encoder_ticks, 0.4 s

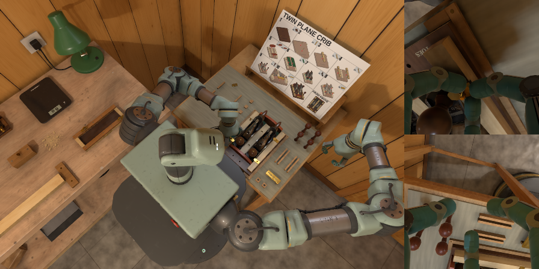R joints 96 44 -109 83 -110 90 25, 559 -312 146, 0 0 -100, -96 26 0, 39, tips 0 -28 146, 24 14 147, -24 14 146. L joints 54 30 -78 124 -157 112 141, 358 65 41, 2 -14 -99, -1 99 -14, 9, tips 0 6 131, 14 -7 132, -13 -6 132. Torso joints 431. Base. Camera -53 -159 1153, 28 27 -92, 70 -72 0
3140,2552,809,2989,793,3077,2337,39,0,-28,146,24,14,147,-24,14,146,2665,2391,1158,3457,258,3326,3655,9,0,6,131,14,-7,132,-13,-6,132,431,0,0,2048

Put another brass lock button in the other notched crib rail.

3140,2552,809,2990,793,3077,2337,40,0,-28,146,24,14,147,-24,14,147,2665,2391,1158,3458,258,3326,3655,15,0,10,131,17,-9,133,-17,-9,133,431,0,0,2048
